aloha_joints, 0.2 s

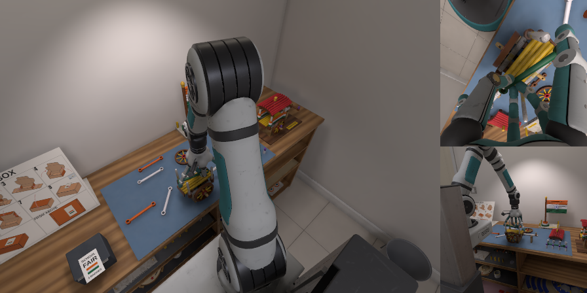R joints 20 22 125 0 32 -3, 455 -143 148, 0 0 -100, 96 -29 0, 9, tips 0 -11 147, 99 -32 140, 7 10 147, -8 11 146, -100 -33 140. Torso joints 742. Base. Camera 2 135 887, 51 -43 -74, -65 -76 0
[0.347, 0.389, 2.190, -0.003, 0.563, -0.050, 0.05, 0.000, -0.011, 0.147, 0.099, -0.032, 0.140, 0.007, 0.010, 0.147, -0.008, 0.011, 0.146, -0.100, -0.033, 0.140, 0.742, 0.000, 0.000, 0.000]

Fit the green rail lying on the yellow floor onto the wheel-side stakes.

[0.349, 0.303, 2.189, -0.004, 0.650, -0.070, 0.00, 0.000, -0.003, 0.142, 0.092, -0.030, 0.144, 0.002, 0.003, 0.142, -0.004, 0.005, 0.143, -0.100, -0.032, 0.140, 0.742, 0.000, 0.000, 0.000]
